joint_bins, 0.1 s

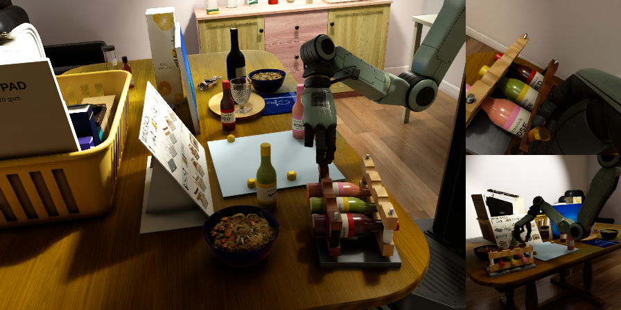R joints 12 21 102 35 -103 -51, 615 8 149, 0 1 -100, 60 80 1, 18, tips 20 37 149, 31 74 150, 8 76 150, -13 51 67. Torso joints 624. Base. Camera 1233 747 666, -39 -79 -47, -88 47 -6

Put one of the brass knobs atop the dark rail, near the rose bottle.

128 128 127 128 128 128 8 128 128 128 128 128 128 128 128 128 128 128 128 128 128 128 128
